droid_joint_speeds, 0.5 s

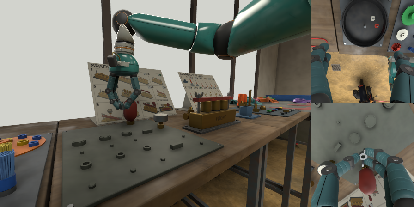R joints 109 67 -58 96 93 -99 6, 560 -204 90, 3 3 -100, 67 74 4, 7, tips 0 -13 145, 12 12 147, -12 11 147. L joints 64 129 -29 101 -56 90 -80, 401 484 193, 0 0 -100, 0 -100 0, 126, tips 0 75 145, 12 -74 147, -12 -74 147. Torso joints 314. Base. Head -34 6. Camera 163 -52 133, 82 -56 -10, -57 -82 0

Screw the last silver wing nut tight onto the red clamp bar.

[-0.13, 0.64, 0.21, 0.07, 0.20, -0.13, 0.02, 1.00, 0.000, 0.000, 0.000, 0.000, 0.002, -0.001, 0.000, 0.000, 0.000, 0.00, 0.00, 0.00, 0.00, 0.00, 0.00, 0.00, 0.00, 0.000, 0.000, 0.000, 0.000, 0.000, 0.000, 0.000, 0.000, 0.000, -0.001, 0.000, 0.000, 0.000, 0.00, 0.00]
